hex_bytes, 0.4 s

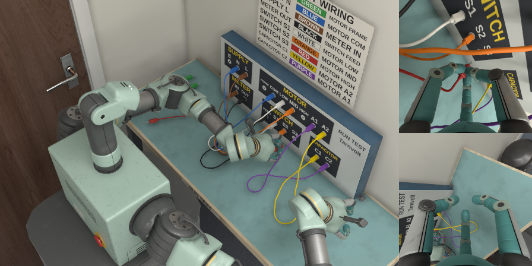R 347 1212 764, 54 77 35, -64 64 -43, 29, tips 0 -23 146, 20 12 146, -20 11 146. L 216 1336 1121, 60 62 50, 49 -78 39, 3, tips 0 6 142, 11 -2 144, -11 -2 144. Base. Camera 1411, -2 75 67, 100 3 0

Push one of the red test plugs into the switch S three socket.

8018017FE800800800CB48008008008008008008008008007FB82483A800800800D5F80080E80D8007F38008017F3800800800800
